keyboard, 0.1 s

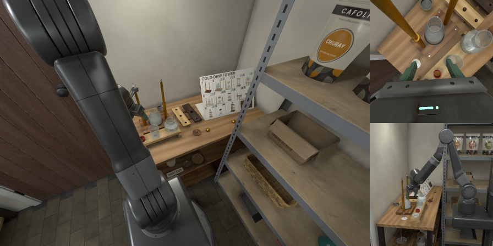R -254 557 565, 11 93 36, 96 -1 -27, 76. Base. Camera 1458, 0 73 68, 100 0 0

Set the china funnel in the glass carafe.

> a8 f6 s9 e4
